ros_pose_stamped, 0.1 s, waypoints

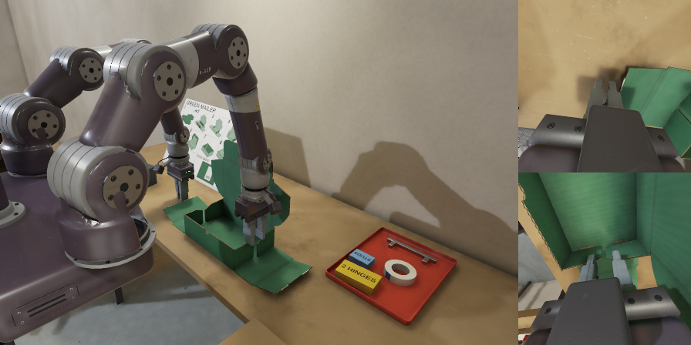R 435 -119 872, 2 0 -100, 100 -1 2, 28. L 460 274 827, 1 -1 -100, -1 -100 1, 10. Base. Camera -84 -652 1396, 64 65 -41, 72 -70 2
right_pose: {position: {x: 0.4346, y: -0.1192, z: 0.8722}, orientation: {x: 0.710, y: 0.705, z: 0.007, w: 0.007}}
right_gripper: {position: 0.0281}
left_pose: {position: {x: 0.4605, y: 0.2740, z: 0.8269}, orientation: {x: 1.000, y: -0.003, z: 0.003, w: 0.004}}
left_gripper: {position: 0.0100}
base: {forward: 0.0000, left: 0.0000, turn_left: 0.000}

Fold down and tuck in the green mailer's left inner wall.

right_pose: {position: {x: 0.4318, y: -0.1204, z: 0.8642}, orientation: {x: 0.705, y: 0.709, z: 0.003, w: 0.003}}
right_gripper: {position: 0.0295}
left_pose: {position: {x: 0.4611, y: 0.2316, z: 0.8569}, orientation: {x: 1.000, y: -0.007, z: 0.009, w: 0.000}}
base: {forward: 0.0006, left: -0.0005, turn_left: 0.000}
